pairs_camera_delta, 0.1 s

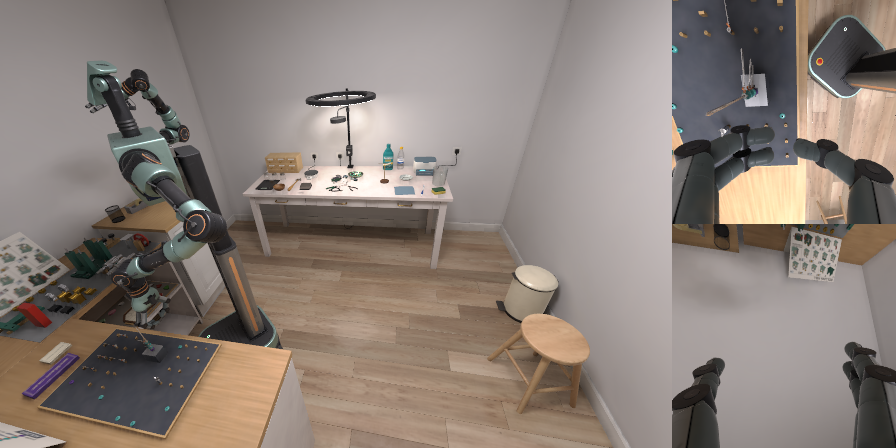R -1112 -558 1276, -88 46 13, 12 48 -87, 126, tips 0 -75 146, 12 74 147, -12 74 147. L -660 360 1007, 10 85 52, 29 -53 80, 18, tips 0 18 129, 12 -17 131, -12 -17 131. Base. Camera 1785, -7 -84 -54

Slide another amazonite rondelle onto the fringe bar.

R: position x=+0 y=+0 z=+0 rotation rx=+0.0 ry=+0.0 rz=-0.1 | L: position x=+16 y=+45 z=+22 rotation rx=+0.2 ry=-2.9 rz=-0.7 grip=-1 thumb thumb_x=+0 thumb_y=+0 thumb_z=+0 index index_x=+0 index_y=+0 index_z=+0 middle middle_x=+0 middle_y=+0 middle_z=+0 | base forward=+0 left=+0 turn_left=+0.0
